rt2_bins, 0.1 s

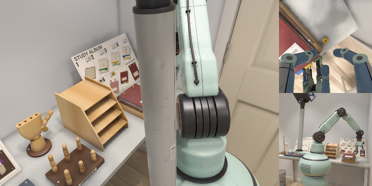R 346 -361 890, 0 1 -100, -85 -53 0, 40, tips 0 -28 146, 24 14 147, -24 14 146. Base. Camera -217 412 1482, 58 -57 -59, -69 -72 1

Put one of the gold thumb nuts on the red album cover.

0 128 128 112 128 128 128 183 128 128 128 128 128 128 128 128 128 128 128 128
